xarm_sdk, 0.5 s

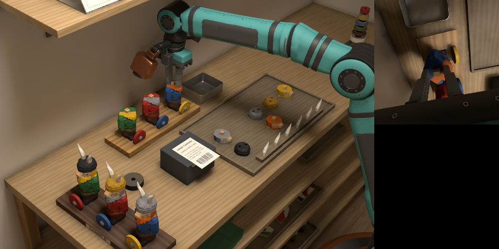R 816 230 120, 0 0 -100, -99 -12 0, 27. Base. Camera -241 1190 1043, 57 -55 -61, -68 -73 3
arm.set_servo_cartesian([815.9, 229.6, 120.4, 179.9, -0.1, -83.3])
arm.set_gripper_position(207)
base.move(0.0, 0.0, 0.0)

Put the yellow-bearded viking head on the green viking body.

arm.set_servo_cartesian([779.9, 160.3, 147.1, 179.8, -0.1, -82.3])
base.move(0.0, -0.1, 0.0)
